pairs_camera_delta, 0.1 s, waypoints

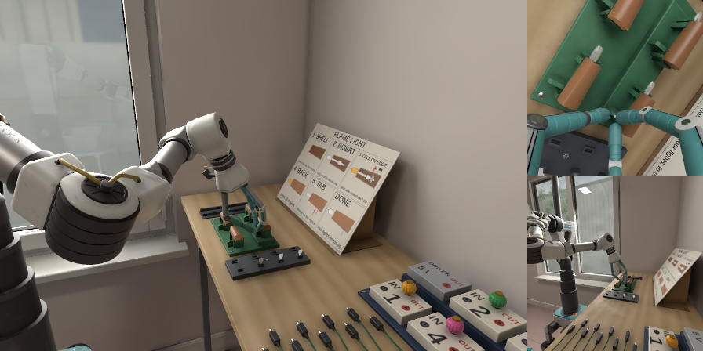R -20 134 932, 35 79 50, 83 -51 22, 7, tips 0 -13 200, 7 4 198, -7 5 198. Base. Camera 492, 0 -95 -33

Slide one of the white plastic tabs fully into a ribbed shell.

position x=-4 y=-7 z=-26 rotation rx=-0.1 ry=+0.0 rz=+0.0 thumb thumb_x=+0 thumb_y=+0 thumb_z=+0 index index_x=+0 index_y=+0 index_z=+1 middle middle_x=+0 middle_y=-1 middle_z=+1 | base forward=+0 left=+0 turn_left=+0.0
